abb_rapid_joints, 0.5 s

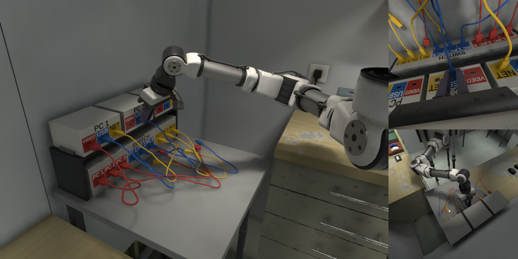R joints 51 84 -77 101 69 -80 37, 855 3 177, 49 9 -87, -19 98 0, 15. Torso joints 632. Base. Camera 250 507 502, 56 -71 -43, -77 -63 3
MoveAbsJ [51.4,84.5,-77.1,101.4,68.7,-80.2,37.5], vmax, fine, tool0;
g_MoveTo 14.6;
Set_torso [632.1];
Set_base [0.0,0.0,0.0];

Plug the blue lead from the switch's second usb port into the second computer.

MoveAbsJ [50.4,83.9,-77.2,99.6,67.5,-78.6,36.7], vmax, fine, tool0;
g_MoveTo 0.0;
Set_base [-0.1,0.0,0.0];
